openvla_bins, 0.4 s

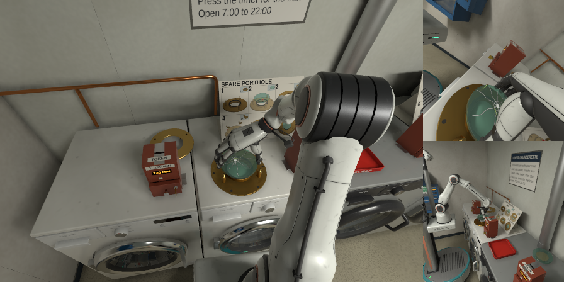R 119 92 845, -3 69 72, -99 6 -10, 136, tips 23 -17 174, 30 156 173, 5 155 175, -18 149 173, -40 147 146. Base. Head -6 46. Camera 1587, 0 -70 -72

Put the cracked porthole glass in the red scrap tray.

128 119 118 128 128 128 255 127 127 128 128 128 128 129 127 128 128 128 128 128 128 128 128 128 128 128 128
